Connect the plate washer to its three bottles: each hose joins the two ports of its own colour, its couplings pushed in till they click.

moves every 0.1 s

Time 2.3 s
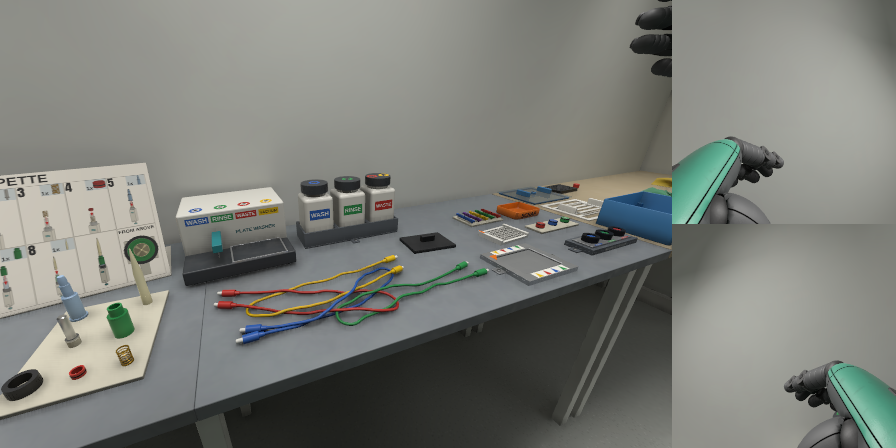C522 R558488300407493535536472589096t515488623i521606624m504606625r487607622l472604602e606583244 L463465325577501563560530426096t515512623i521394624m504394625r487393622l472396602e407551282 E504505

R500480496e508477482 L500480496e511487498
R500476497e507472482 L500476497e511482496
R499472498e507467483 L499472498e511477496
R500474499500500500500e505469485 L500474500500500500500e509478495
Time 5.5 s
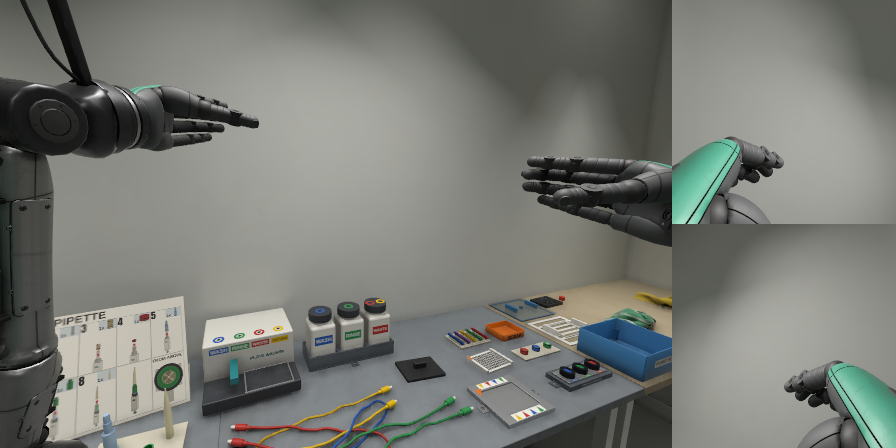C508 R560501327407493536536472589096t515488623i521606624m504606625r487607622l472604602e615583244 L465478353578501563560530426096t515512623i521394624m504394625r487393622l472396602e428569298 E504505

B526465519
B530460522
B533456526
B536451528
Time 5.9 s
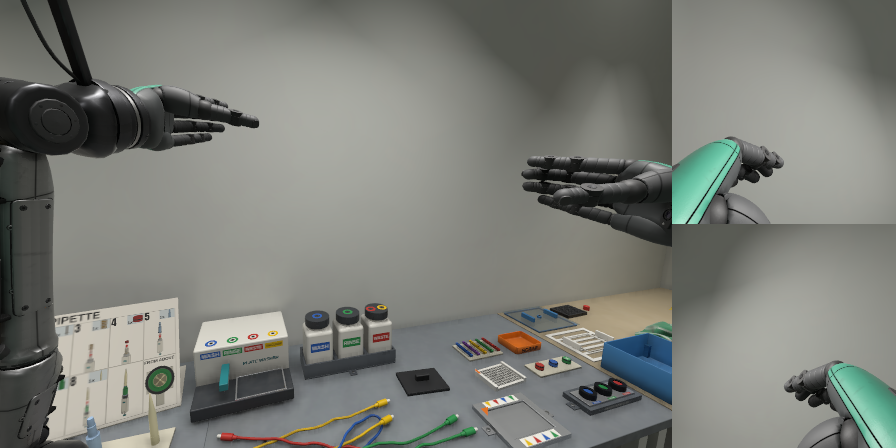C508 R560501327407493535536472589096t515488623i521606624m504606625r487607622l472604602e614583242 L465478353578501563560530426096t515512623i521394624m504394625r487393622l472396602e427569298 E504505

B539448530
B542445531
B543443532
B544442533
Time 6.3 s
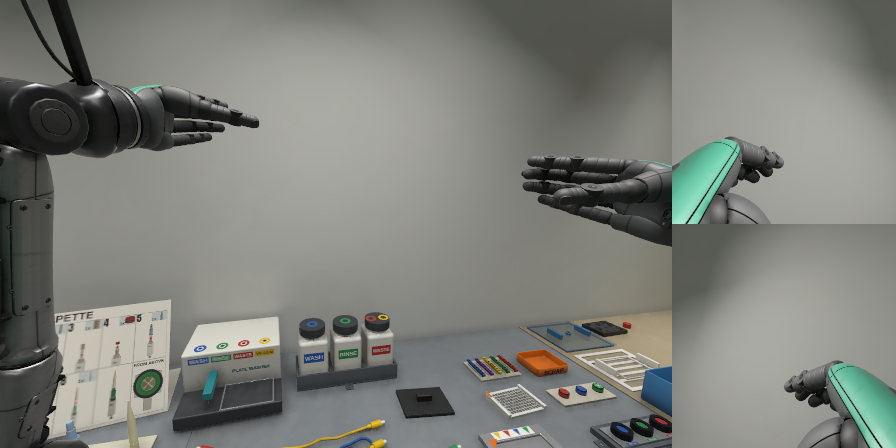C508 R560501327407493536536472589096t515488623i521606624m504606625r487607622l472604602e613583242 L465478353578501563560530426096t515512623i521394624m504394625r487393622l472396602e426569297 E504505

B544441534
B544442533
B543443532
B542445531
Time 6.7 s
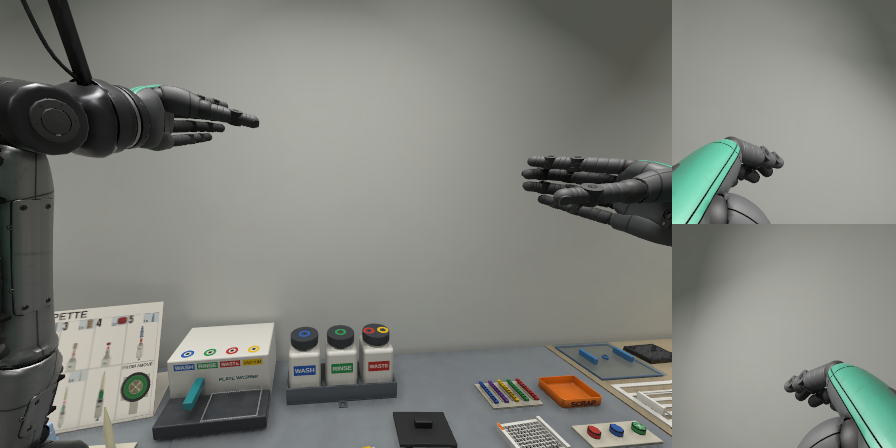C508 R560501327407493535536472589096t515488623i521606624m504606625r487607622l472604602e612583242 L465478353578501563560530426096t515512623i521394624m504394625r487393622l472396602e426569298 E504505

B540447530
B537450528
B534454526
B531459523
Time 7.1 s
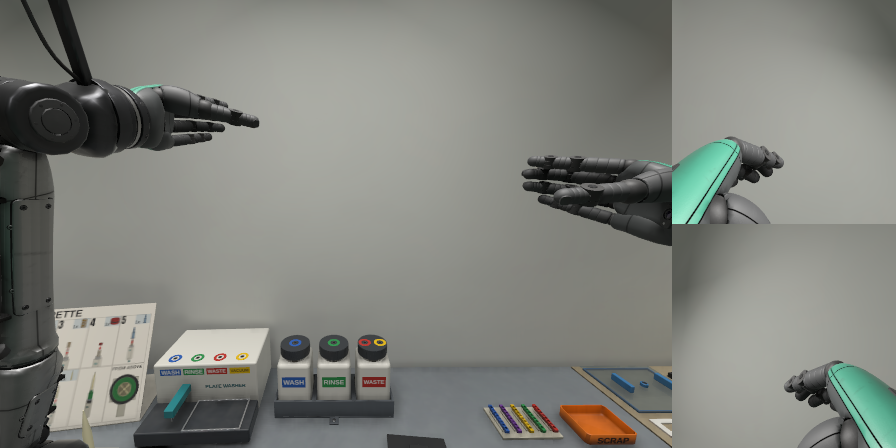C508 R560501327407493535536472589096t515488623i521606624m504606625r487607622l472604602e613583242 L465478353578501563560530426096t515512623i521394624m504394625r487393622l472396602e426569297 E504505

B527465520
B522470517
B517476514
B512483510
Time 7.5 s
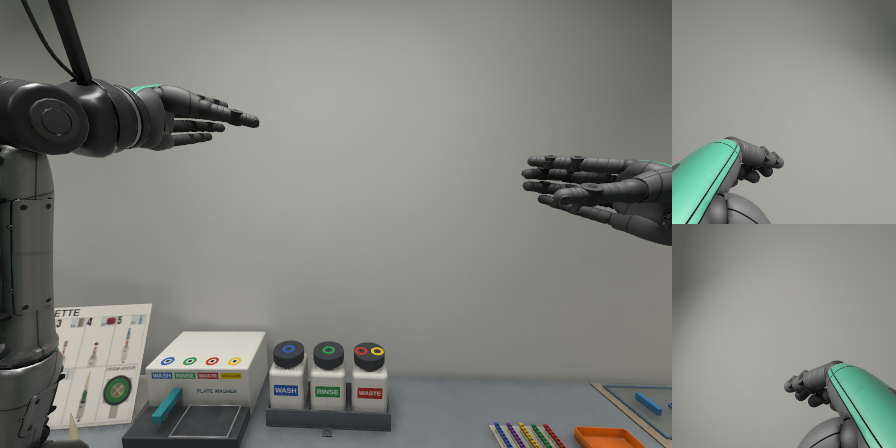C508 R560501327407493535536472589096t515488623i521606624m504606625r487607622l472604602e614583243 L465478353578502563560530426096t515512623i521394624m504394625r487393622l472396602e427569298 E504505

B508490506
hold
hold
hold
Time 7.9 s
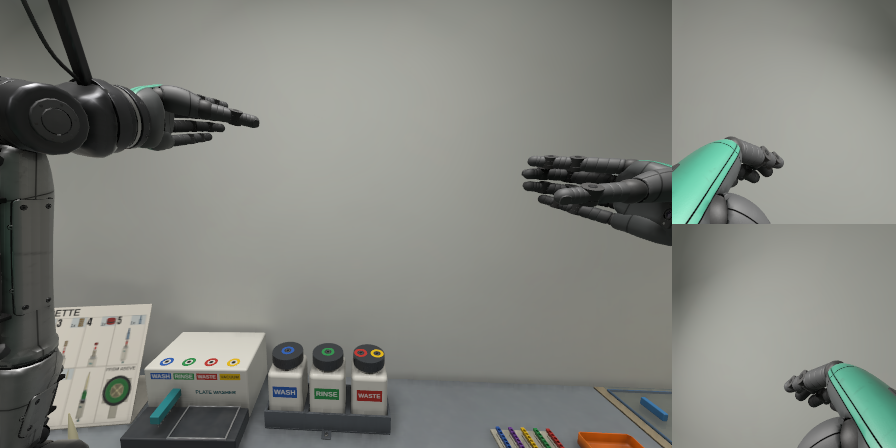C508 R560501327407493535536472589096t515488623i521606624m504606625r487607622l472604602e616583245 L465478353578501563560530426096t515512623i521394624m504394625r487393622l472396602e428569298 E504505

hold
hold
hold
hold
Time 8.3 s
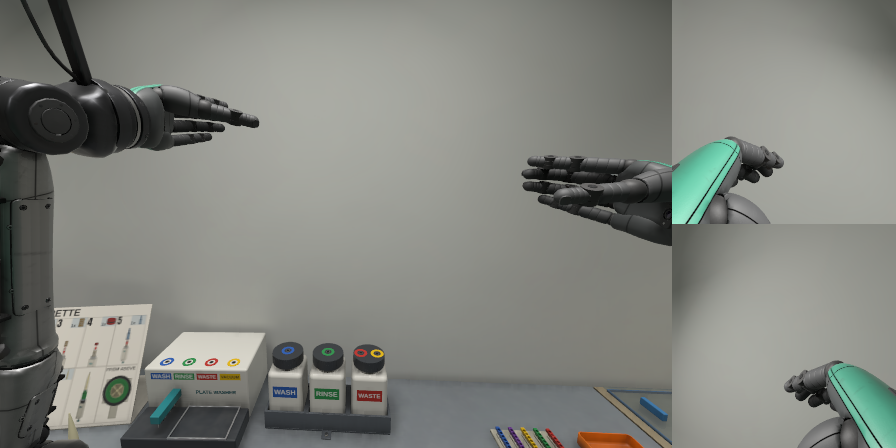C508 R560501327407493535536472589096t515488623i521606624m504606625r487607622l472604602e615583245 L465478353578501563560530426096t515512623i521394624m504394625r487393622l472396602e428569298 E504505

hold
hold
hold
hold
E499510
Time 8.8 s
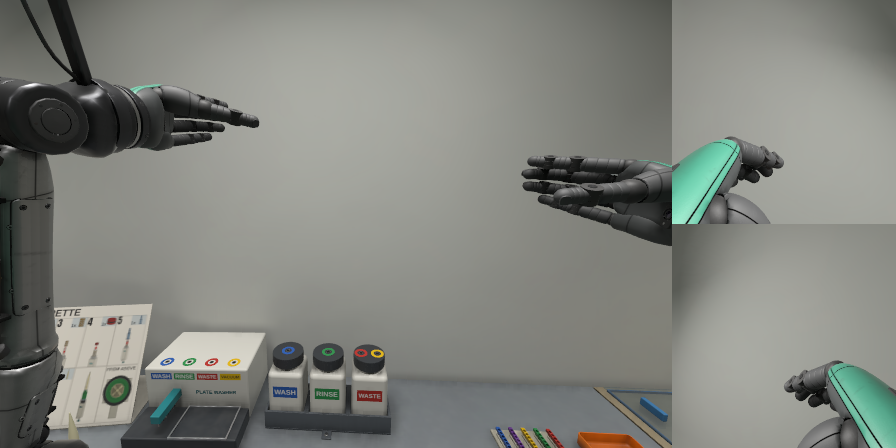C508 R560501327407493535536472589096t515488623i521606624m504606625r487607622l472604602e616583245 L465478353578501563560530426096t515512623i521394624m504394625r487393622l472396602e428569299 E504505

E496536
E493570
E490600
E488616
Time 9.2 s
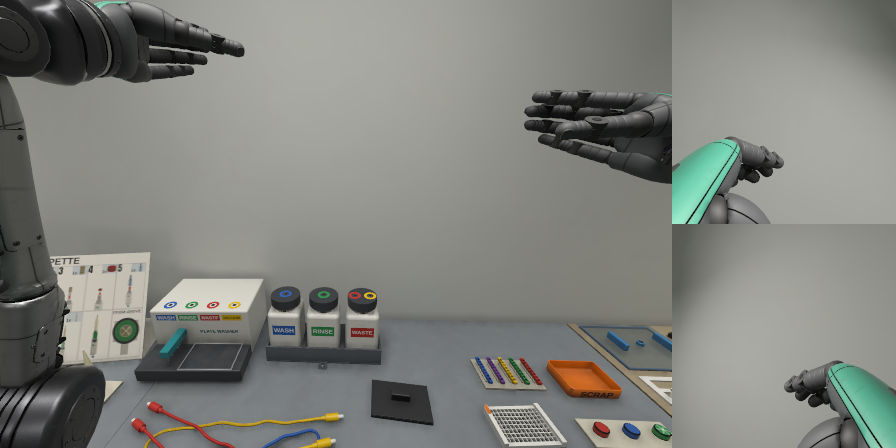C521 R558496328406493533534472590096t515488623i521606624m504606625r487607622l472604602e615577247 L462472352576501565562530427096t515512623i521394624m504394625r487393622l472396602e427564297 E503518

E488612
E491589
E495554
hold
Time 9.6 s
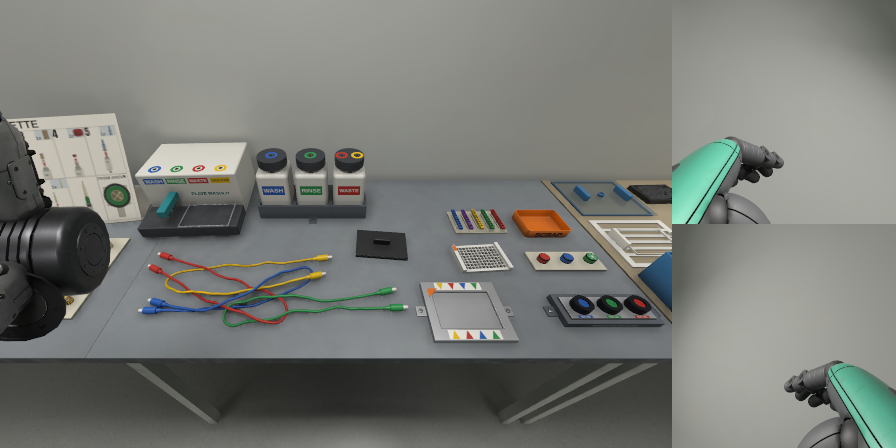C545 R553486334405493529530472591096t515488623i521606624m504606625r487607622l472604602e614568255 L457463353573501568565530430096t515512623i521394624m504394625r487393622l472396602e424554296 E500541

hold
hold
hold
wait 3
Lr500504501
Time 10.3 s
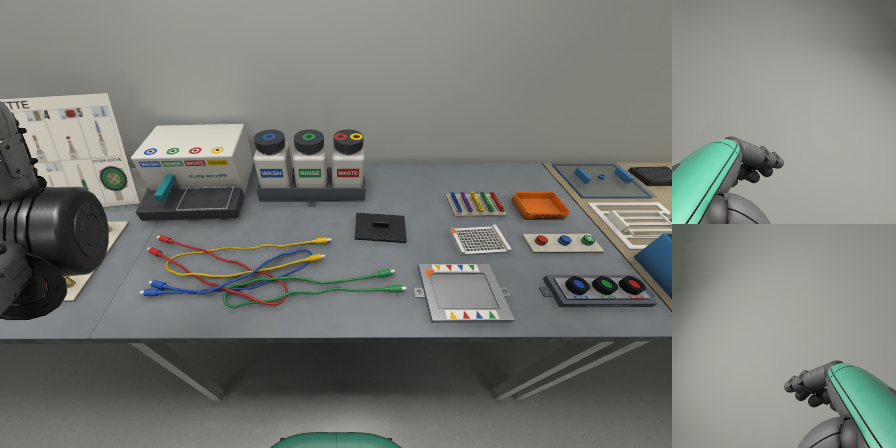C546 R553486334405493529530472591096t515488623i521606624m504606625r487607622l472604602e614567256 L456462353573501568565530430096t515512623i521394624m504394625r487393622l472396602e423554296 E500543

Li501500500m501500500r500524499l501512505
Li502500500m502500500r501557481l504543504
Li502500500r502558455l507562480
Lr503535451l505548456
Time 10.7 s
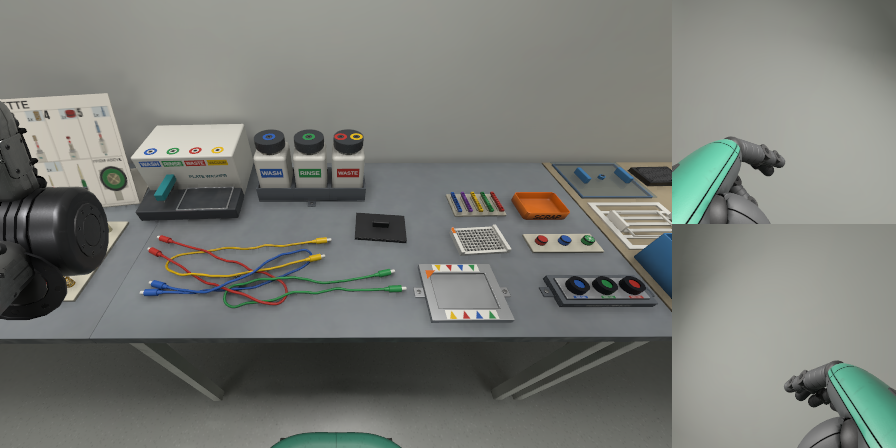C546 R553486334405493529530472591096t515488623i521606624m504606625r487607622l472604602e614567256 L456462353573501568565530430096t515512623i523395624m506394625r489457589l478454594e423554296 E500543

Lr501510470l502519458
Lr501501491l500501480
Lr500500495l501500494
R502503500 L501503500t500496501i500507501m500504500r500499495l501499496
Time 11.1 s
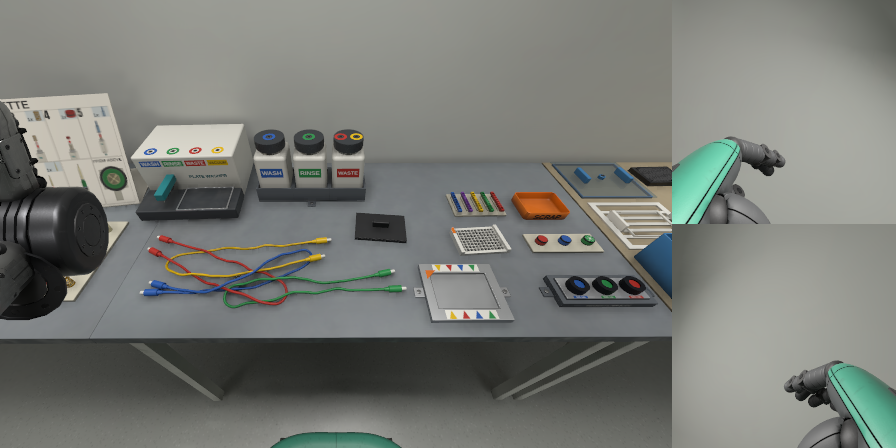C546 R553486334405493529530472591096t515488623i521606624m504606625r487607622l472604602e614567256 L456462353573501568565530430096t515512623i523395624m506394625r490460569l479462562e423554296 E500543

R510511500500501500500 L506512499498500503500t500491501i500512501m500509500
R520521501500502500500 L512525497496501506500t500489501i500514500m500512500
R531532502500504500500 L518537496493502508500t500487500i501512500m500512500
R538541503500504500500 L523547496492502510500t500488500i501512500m500512500
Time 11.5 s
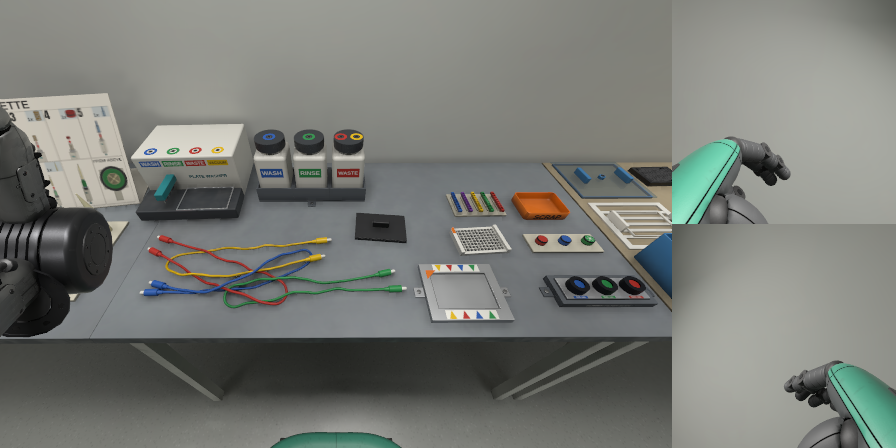C546 R563496335406493533533472590096t515488623i521606624m504606625r487607622l472604602e612575250 L462475352574512567561530427072t515497624i524413625m506409625r490460566l479461559e423559294 E500543

R542545503500504500500 L526552496491502511500t500488500i500513500m500512500
R543547503500505500500 L526555496491502511500t500487500i500512500m500512500
R543547503500505500500 L526555495490502512500t500488500i500512500m500512500e494521486
R543547503500505500500 L526555495490503512500t500490500i500505500m500512500e493519486
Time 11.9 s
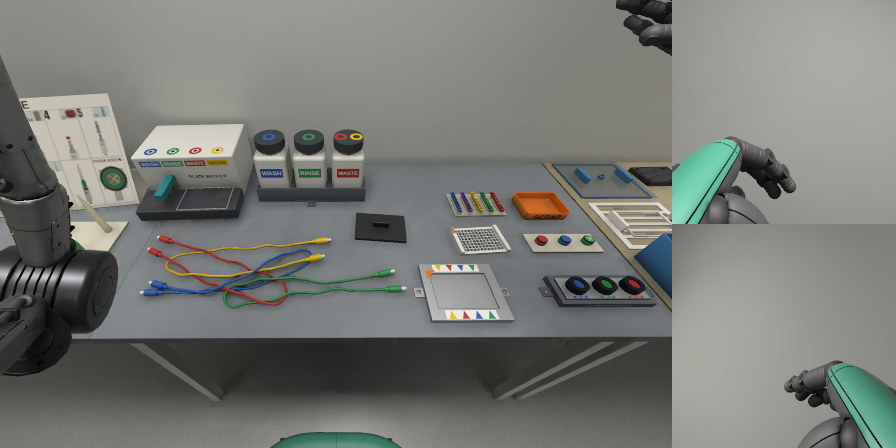C546 R581516336408492539540472587096t515488623i521606624m504606625r487607622l472604602e603588240 L473499350571533562554530421041t515482624i524428625m506424625r490460566l479461559e422569289 E500543

R543546503500505500500 L525554496491503512500t500491500i500504500m500505500
R543548503500505499500 L526555496491502512500t500498500i500502500m500505500
R543547504500504499500 L527555496490502512500t500497500
R543546504500504500500 L527555496490502511500t500495499i499504499m500504499
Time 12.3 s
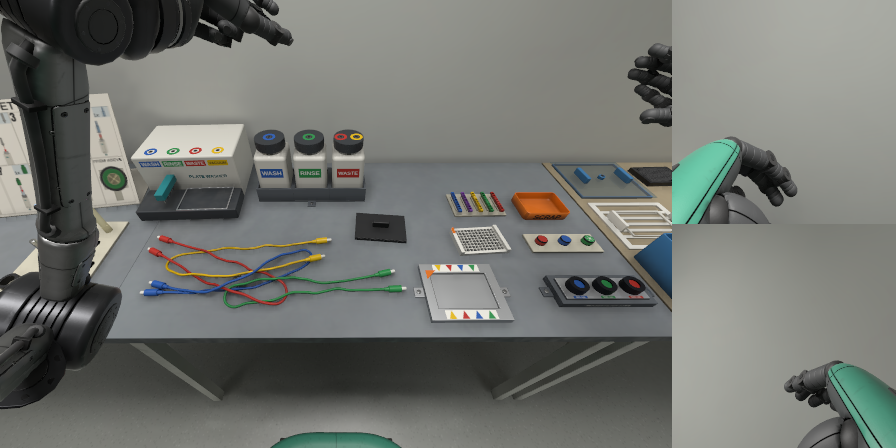C546 R599536337411493545545472585096t515488623i521606624m504606625r487607622l472604602e595595236 L484523348566552554547528416031t515477624i524431625m506431625r490460566l479461559e421577284 E500543

R540543503500505500500 L526554496491503511500t499500500i500501500m501501500
R535539502499504500500 L526555496491503512500t499500500i500499500e500510492
R526528501499503500500 L526555496490502512500t500501500e501508494
R517518501500502500500 L526555496490502511500i500499500e505508495
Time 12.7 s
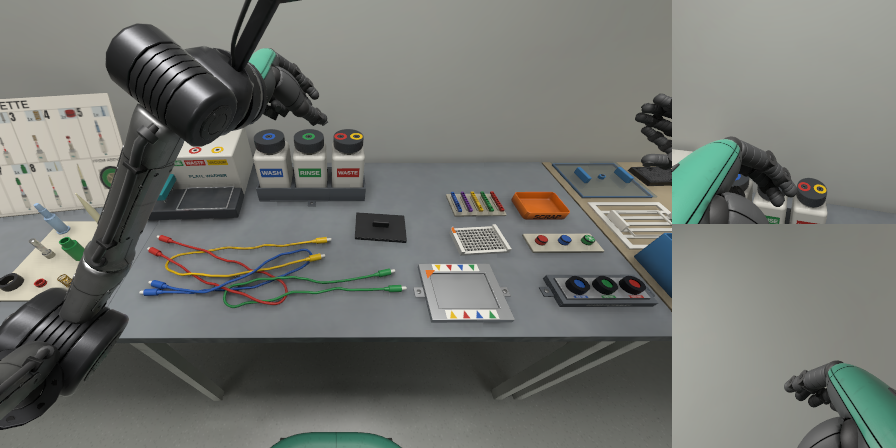C546 R612550338414492550550472582096t515488623i521606624m504606625r487607622l472604602e592596236 L494547345558569544539523411029t515475624i524431625m507431625r490460566l479461559e421581280 E500543

R507508501 L527555496491502511500e508508495
L527556497491502512500
L527555496491502512500
R500499500 L527555496491502511500
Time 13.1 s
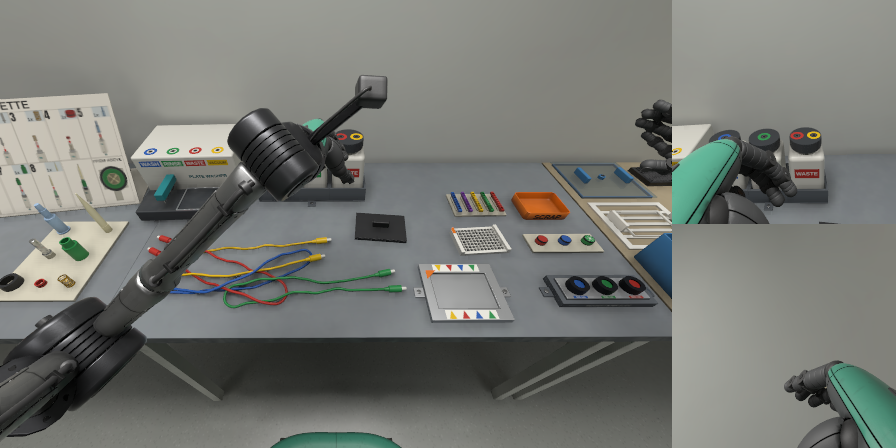C546 R613551338414492550550472582096t515488623i521606624m504606625r487607622l472604602e592596237 L505571343546583532533518407029t515475624i524431625m507431625r490460566l479461559e426585278 E500543

L527555496490502511500
L527556496490503511500e518504501
L527556496491503512500e519503502
L526556497491502511500e522503501
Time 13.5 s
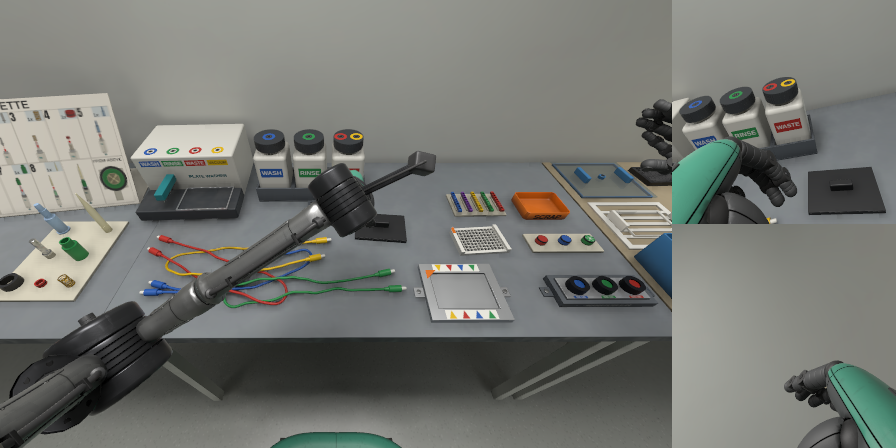C546 R614551338414492550550472582096t515488623i521606624m504606625r487607622l472604602e592596237 L516595341532593519527510404029t515475624i524431625m507431625r490460566l479461559e433587278 E500543

L525556497491502511500e525504500
L523556497492502511500e524503499
L519554497493502510500e522503498
L514548498494501508500e519502498
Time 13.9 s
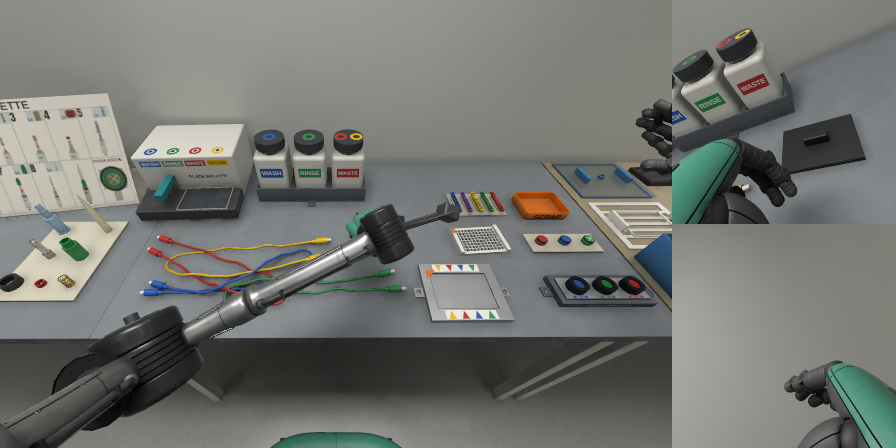C546 R614551338414492550550472582096t515488623i521606624m504606625r487607622l472604602e592596237 L524616340519598509524504403029t515475624i524431625m507431625r490460566l479461559e443589277 E500543

L509536499495501505500
L505523499497501503500
L502510499
hold
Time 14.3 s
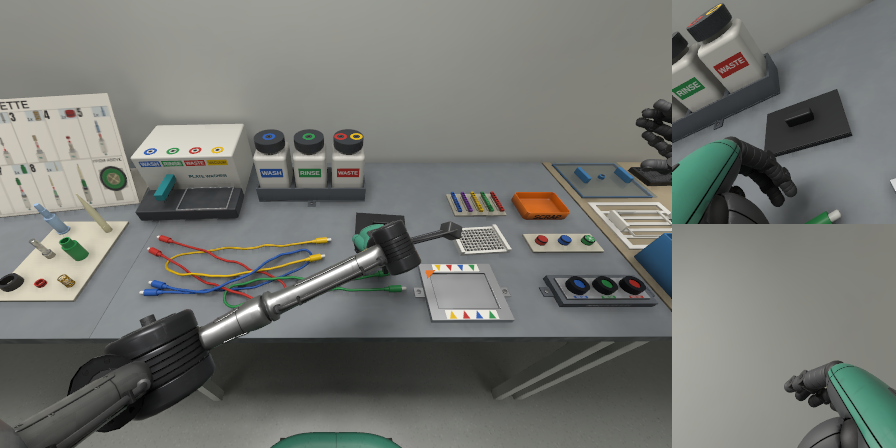C546 R614551338414492550550472582096t515488623i521606624m504606625r487607622l472604602e592596237 L526627339513599503523500403029t515475624i524431625m507431625r490460566l479461559e448589277 E500543

hold
hold
L501511499499499501500
L502521498499499502500
L501525498
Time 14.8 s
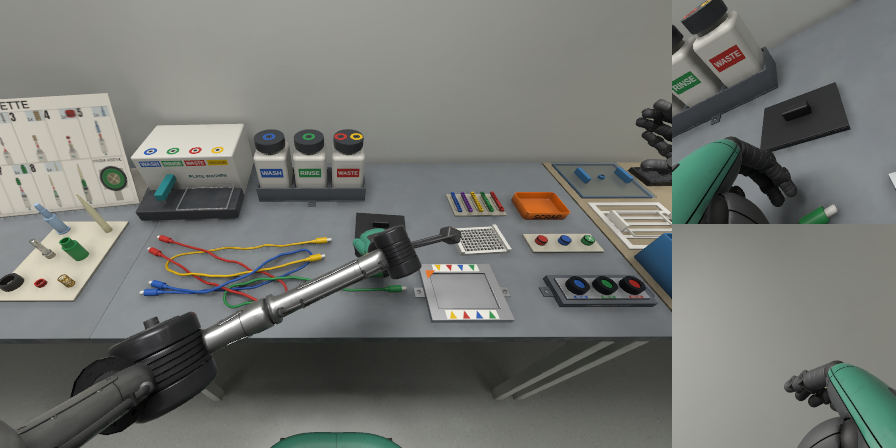C546 R614551338414492550550472582096t515488623i521606624m504606625r487607622l472604602e592596237 L527631338512599503524500403029t515475624i524431625m507431625r490460566l479461559e449590276 E500543

L501521499
L500518500
L500514500
L499508500
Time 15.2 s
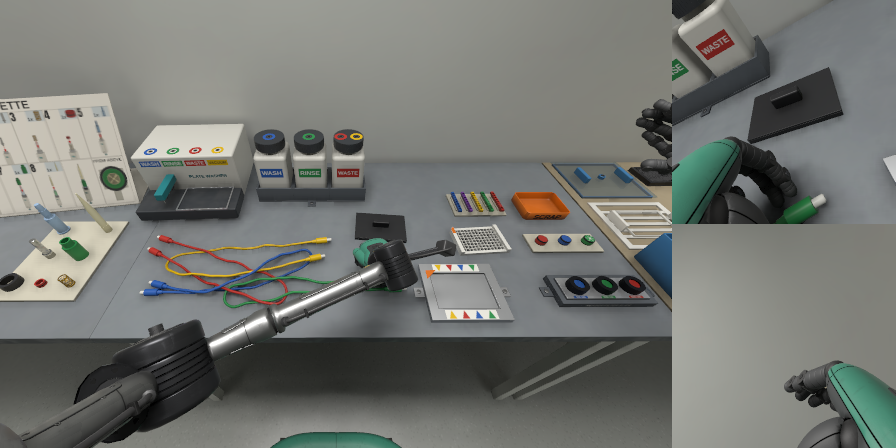C546 R614551338414492550550472582096t515488623i521606624m504606625r487607622l472604602e592596237 L527638339512599503524500403029t515476624i524431625m507433624r490460566l479461559e450591274 E500543

Lm500498501
Lt500497500i500501500m500500501
Lt501491498i500504499m499503499r500500498l500500498
Lt501485496i499507498m499507498r500500497
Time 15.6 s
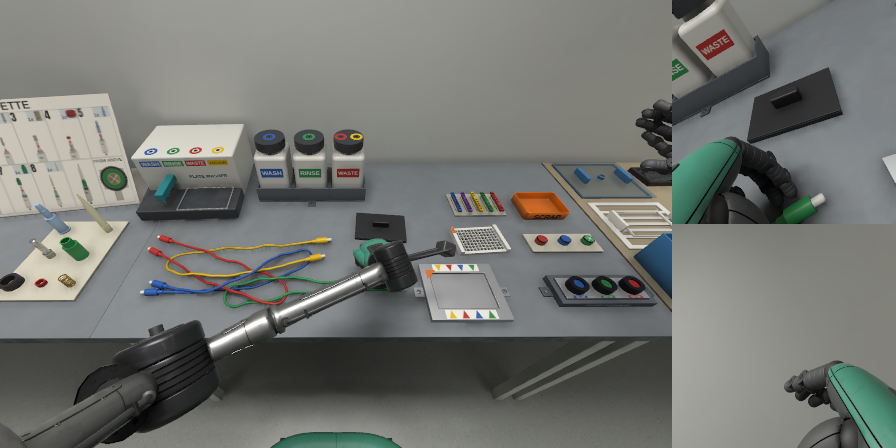C546 R614551338414492550550472582096t515488623i521606624m504606625r487607622l472604602e592596237 L527638339512599503524500403022t515471623i524434625m506433623r490460565l479461558e450591274 E500543

L499505499t502479493i499510497m499510497r500500497l501500497
L499503499t502484495i499508498m500508499r500500497
L500501499i499508499m500506500r500500497l501499498
Lt501489496m500506499r500500497l500500498
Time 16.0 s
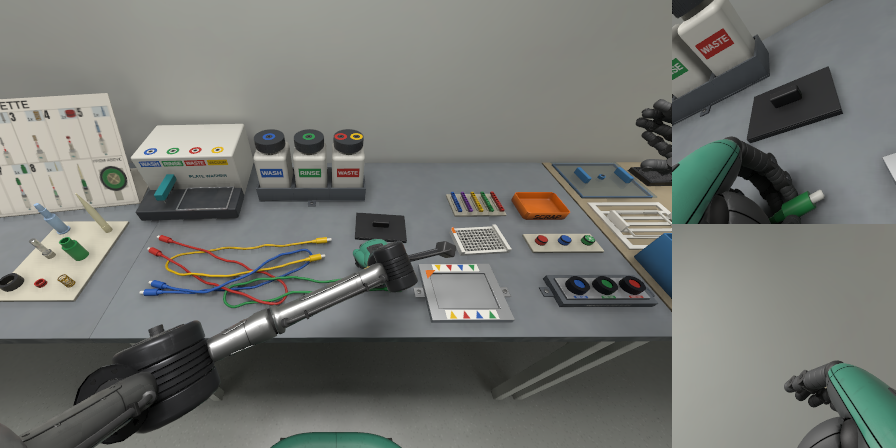C546 R614551338414492550550472582096t515488623i521606624m504606625r487607622l472604602e592596237 L527638339512599503524500403009t516462621i523437624m506439623r490460561l479460555e450591274 E500543

L500502499t501487496i499509498m500507499r500500497l500500498
Lt501486495i499510497m500508498l500500498
Lr500499497l500499498
L500501499t501484495i499511497m499508498l500499498
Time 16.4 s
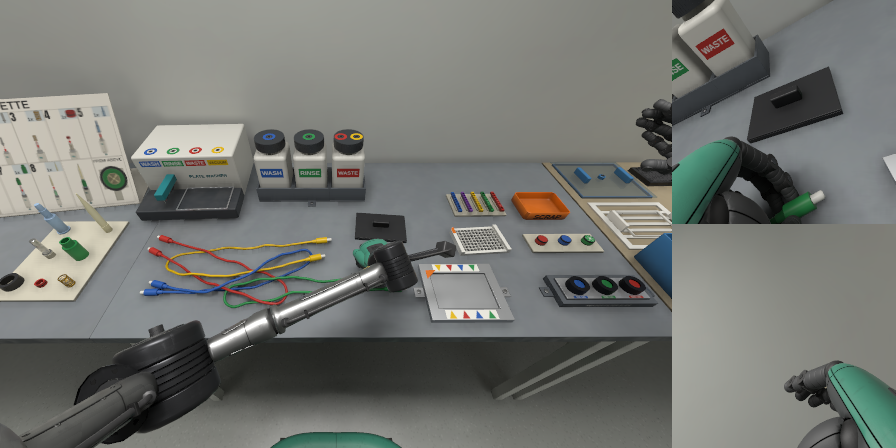C546 R614551338414492550550472582096t515488623i521606624m504606625r487607622l472604602e592596237 L527638339512599503524501403008t516462622i523438625m506440623r490460558l479460553e450591274 E500543

L500493499500501502500
L500481500501503504500e498494508
L498464505504506507500t501485495m500508497r500499499l500499499e497488514
L494455510506509511500t501488496i499508498m500507498e496484517
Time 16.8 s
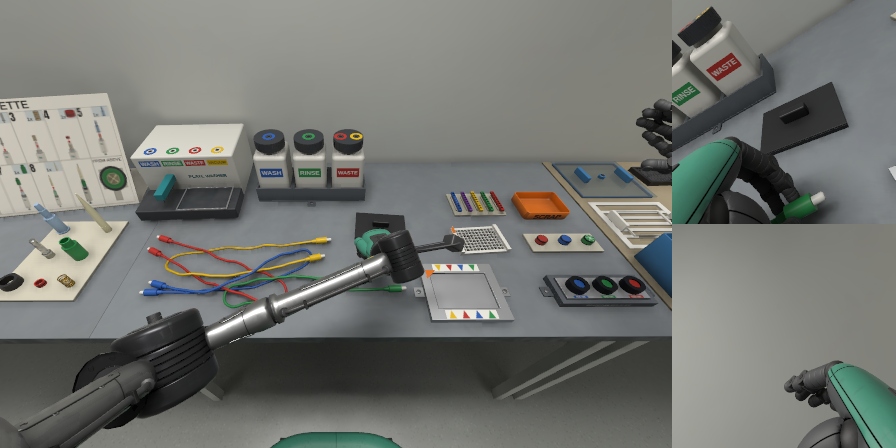C546 R614551338414492550550472582096t515488623i521606624m504606625r487607622l472604602e592596237 L526628340504600507518506402008t516463623i524439625m506441624r490459556l478459551e449589277 E500543

L489458516508511514500r499498499e494482519
L485466522509512516500i498509498
L483470525509513517500m500507497
L483471526509513517500
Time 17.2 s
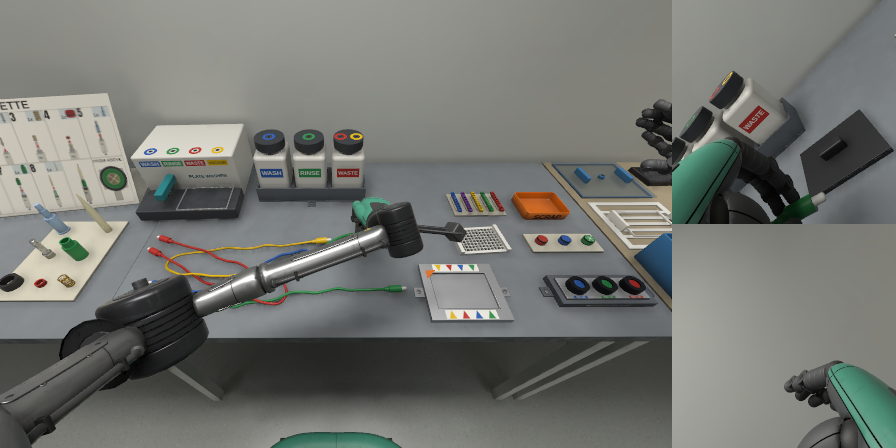C546 R614551338414492550550472582096t515488623i521606624m504606625r487607622l472604602e592596237 L519614349484597520497520402009t516464623i523439626m506441625r490457556l478458551e446581285 E500543

L482473526509513517500
L482473526510513516500
L482473525510514516500t501486495i499509497m500507497
L481473525509514517500
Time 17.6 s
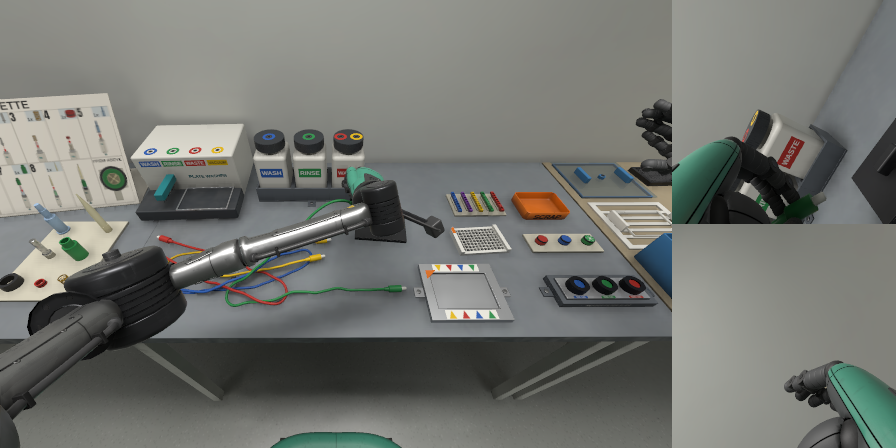C546 R614551338414492550550472582096t515488623i521606624m504606625r487607622l472604602e592596237 L511602361468586538472530409008t516464623i523439626m506442624r490457556l478458551e440574290 E500543

L481473526509513517500e481478511
L481473526510513516500e481478510
L481473526510513516500
L481474525509513516500t501484495i499510497m499507497
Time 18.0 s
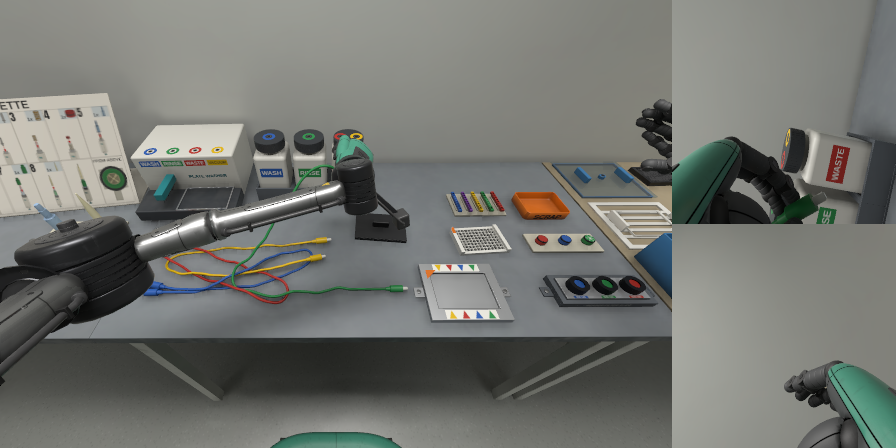C546 R614551338414492550550472582096t515488623i521606624m504606625r487607622l472604602e592596237 L503591373457571557448532421008t516464623i524439626m507442624r490457556l478458551e432565294 E500543

L481474525509513517500t501486495i499509497
L480474526509513517500t501484495i498510497
L480475527510513516500t501482493i498511496m499509496
L481476528510514516500t501479492i498512496m500510496
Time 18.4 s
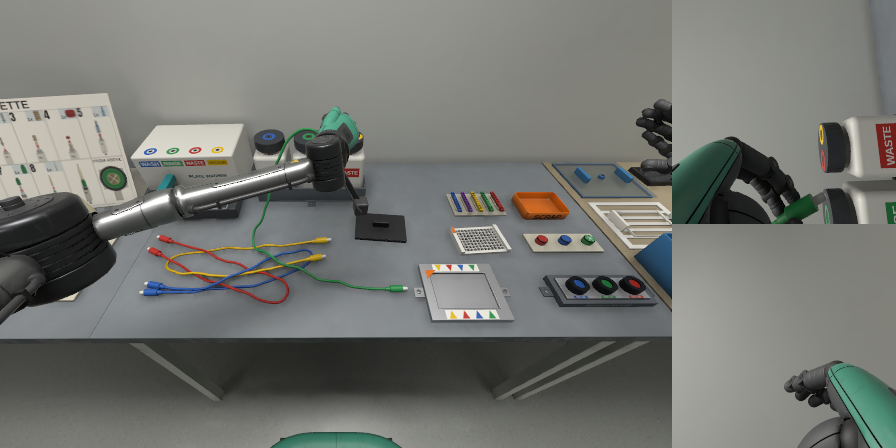C546 R614551338414492550550472582096t515488623i521606624m504606625r487607622l472604602e592596237 L495579385455551574427527437008t516464624i524440626m506442624r490457556l478458551e423558295 E500543

L481479531509514517500t502478491i498513495e483479501
L481481534509513517500m500510495e487479501
L483484537509513516500m499511495e493483501
L484487540509513516500e498487502
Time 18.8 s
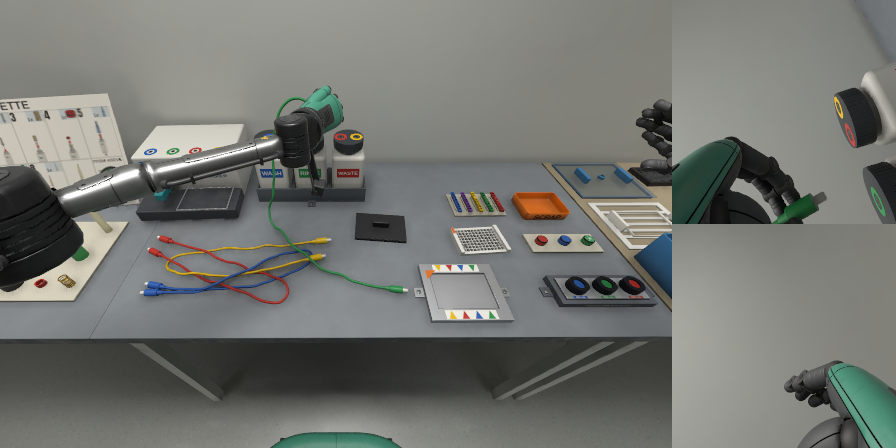C546 R614551338414492550550472582096t515488623i521606624m504606625r487607622l472604602e592596237 L488571401461530587412514455008t517464624i524440626m507442625r490457556l478458551e418550296 E500543

L485490540509513515500e503490504
L487494537508512513500e508493505
L491495529506509510500e509495504
L494496519504506507500e508498503
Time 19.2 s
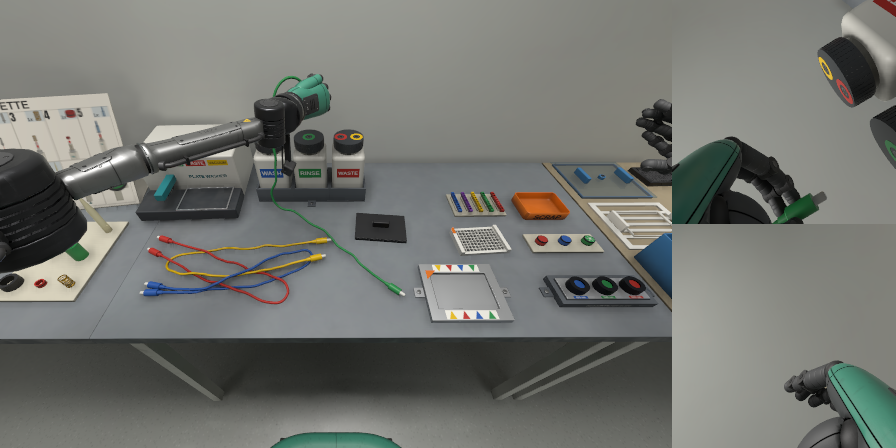C546 R614551338414492550550472582096t515488623i521606624m504606625r487607622l472604602e592596236 L483568415470514594405501470008t517464624i524440626m507443625r490457556l478458551e421546297 E500543

L498499509t501481493i498512496m499509496
Lt500484495i499510497m499507497
L501500500500500500500
Li498510497
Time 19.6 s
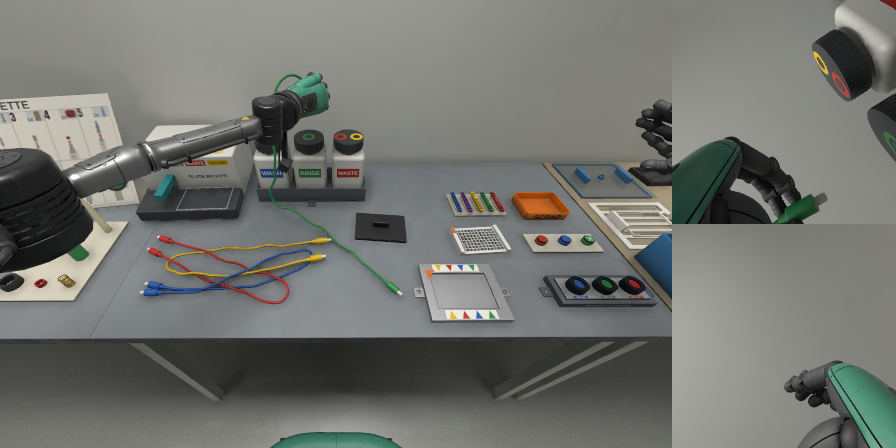C546 R614551338414492550550472582096t515488623i521606624m504606625r487607622l472604602e592596237 L483568417472512595404500471008t516464624i524440626m507442625r490457556l478458551e422546298 E500543

Lm499508497
hold
L500500499
hold
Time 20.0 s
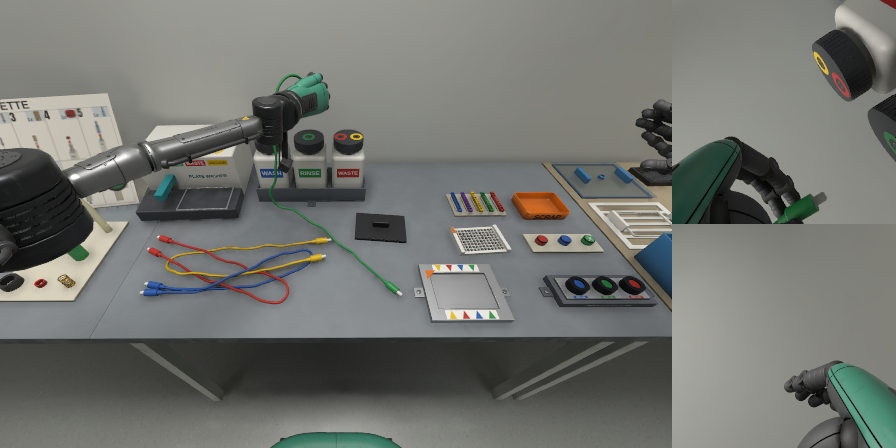C546 R614551338414492550550472582096t515488623i521606624m504606625r487607622l472604602e592596237 L483568416471513595404500471008t516464624i524440626m506443625r490457556l478458551e422546298 E500543

L499503499
L500511499
L501521498501500500500
L502530497502500500500
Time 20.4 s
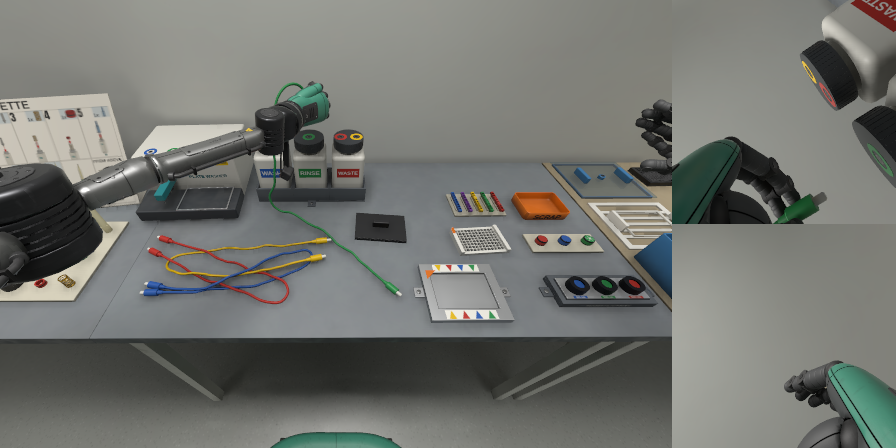C546 R614551338414492550550472582096t515488623i521606624m504606625r487607622l472604602e592596237 L483574416471512595404500471008t516464624i524440626m506443625r490457556l478458551e423550297 E500543

L501533497502500499500
L501527498
L500517499
L500508499
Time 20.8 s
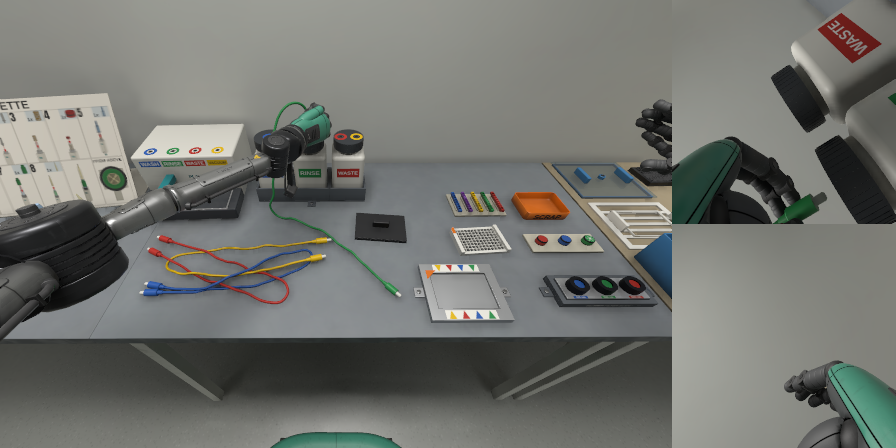C546 R614551338414492550550472582096t515488623i521606624m504606625r487607622l472604602e592596237 L483584415472511595404502471008t516464624i524440626m506443625r490457556l478458551e426560295 E500543

hold
L500499500
hold
hold
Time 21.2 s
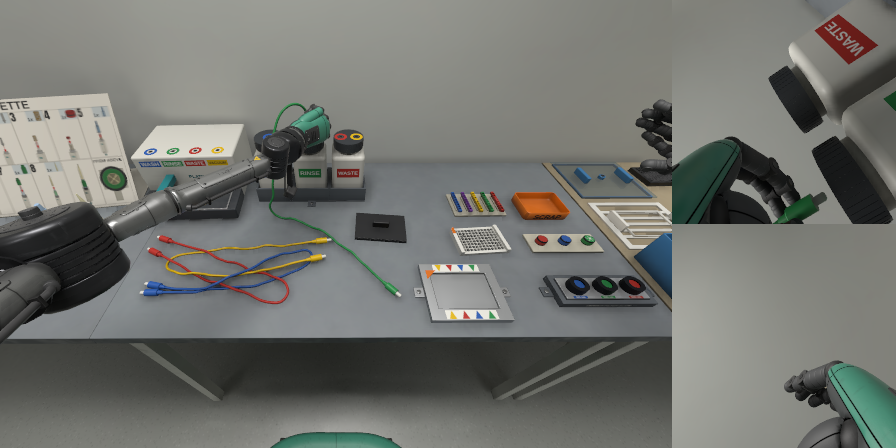C546 R614551338414492550550472582096t515488623i521606624m504606625r487607622l472604602e592596237 L483584415472511595404502471008t516464624i524440626m506443625r490457556l478458551e426561295 E500543

hold
L501504500500500501500
L501509500501500501500
L501511500
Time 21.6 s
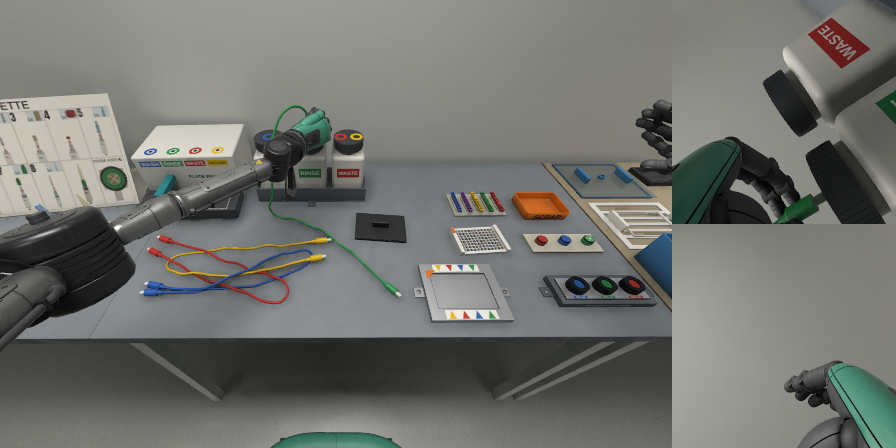C546 R614551338414492550550472582096t515488623i521606624m504606625r487607622l472604602e592596237 L484586415472510595404501471008t516464624i524440626m506443625r490457556l478458551e427562294 E500543

L500510500
L499508500
L498510499t501481493i499511496m499509496
L498509499t502479492i498512496m499510496
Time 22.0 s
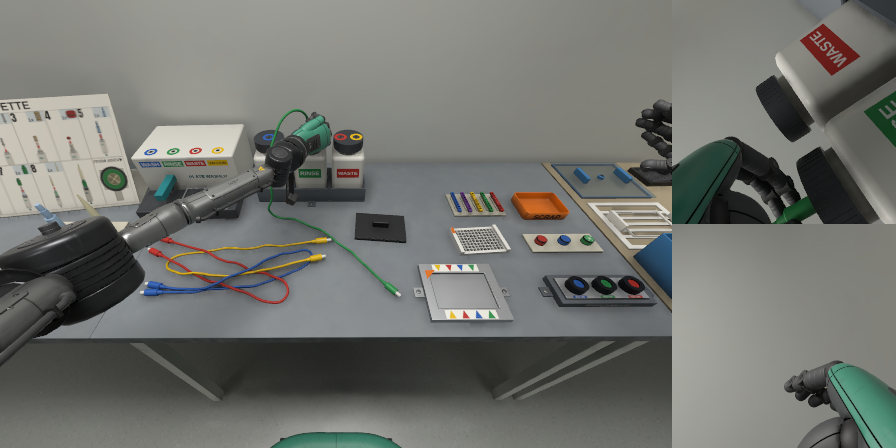C546 R614551339414492550550472582096t515488623i521606624m504606625r487607622l472604602e592596237 L484589415472509595404501471008t515464624i524440626m506443625r490457556l478458551e429565294 E500543

L498508500t503477491i498514495m500511495
Lt503476490
hold
Lm499511494
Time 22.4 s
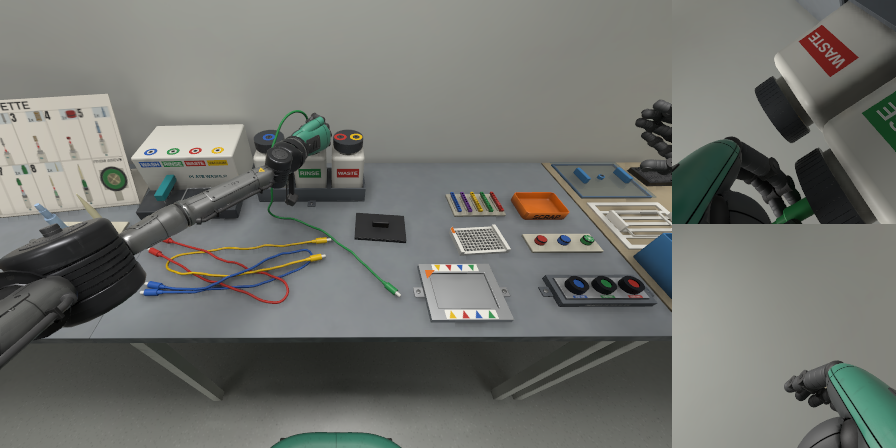C546 R613551339414492550550472582096t515488623i521606624m504606625r487607622l472604602e592596237 L484588415472509596404502472008t515464624i524440626m507443625r490457556l478458551e429566294 E500543

hold
L497507501t504466483i496520492m499517491
L496510501t508451467i494528486m498525485r500500501l500500501
L495513501t510448461i494531483m500527482
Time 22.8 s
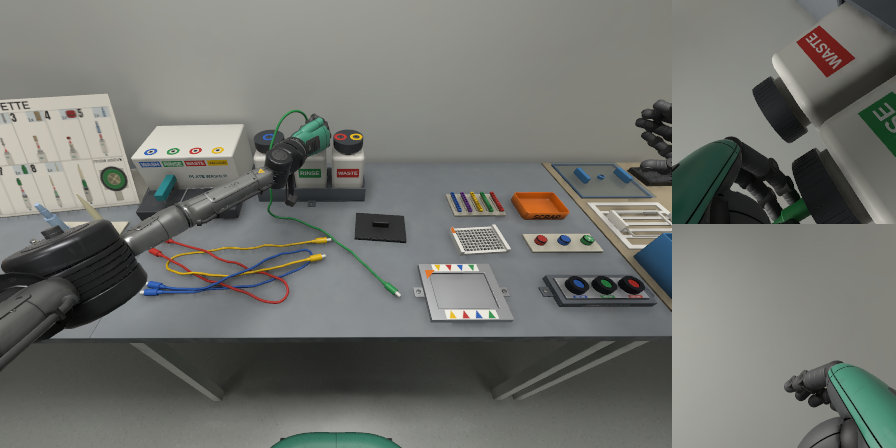C546 R613551339414492550550472582096t515488623i521606624m504606625r487607622l472604602e592596237 L483589416472509596404502472006t514463624i524440626m504443625r490458556l478458551e429566294 E500543

L494515501r500499500
L492518501t511448461i494532483m499528482l501500499
L491521501i493532483
L490522501
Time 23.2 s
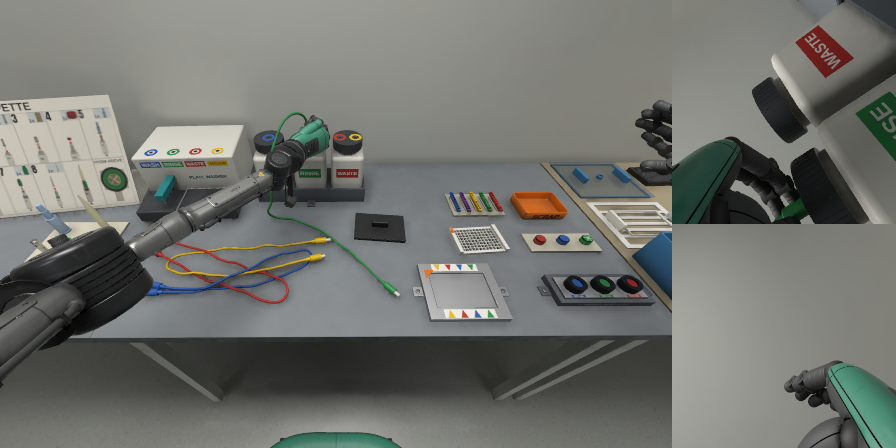C546 R613551339414492550550472582096t515488623i521606624m504606625r487607622l472604602e592596238 L483589416472507596404503472006t514462623i524439626m505443625r490457556l478458551e430568293 E500543

L491522501
L491522502496499502500
hold
hold
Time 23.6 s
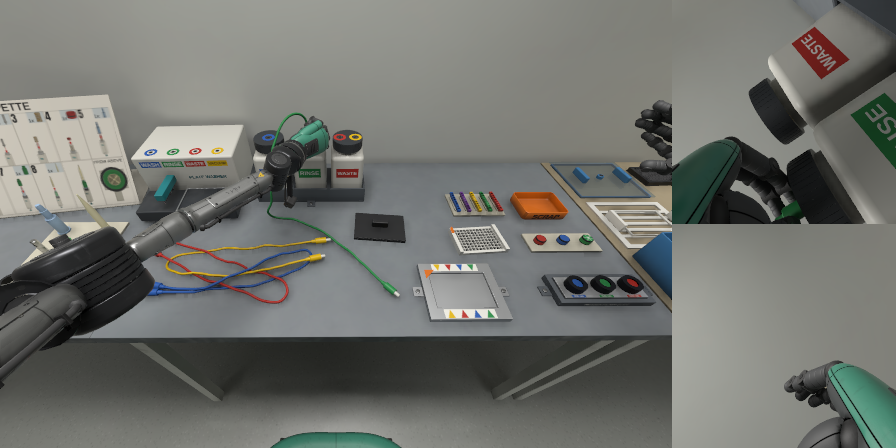C546 R613551339414492550550472582096t515488623i521606624m504606625r487607622l472604602e592596238 L483590416472508596404502472006t514462623i524439626m505442625r490457556l478458551e430568293 E500543

L491519500497499501500
hold
Li493534482m499530480
L492519500i493533483
